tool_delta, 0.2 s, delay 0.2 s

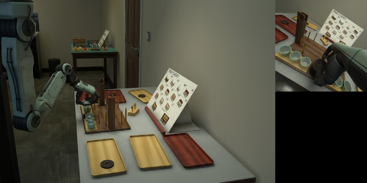R -285 552 1447, -4 99 12, 96 0 28, 30, tips 21 22 132, 22 90 133, 8 54 76, -13 51 68. Base. Camera 648, 1 31 95, 100 -2 0

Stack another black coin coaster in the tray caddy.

R494502505500498502485t500504499i500496499m500500500r500500500 B500500500
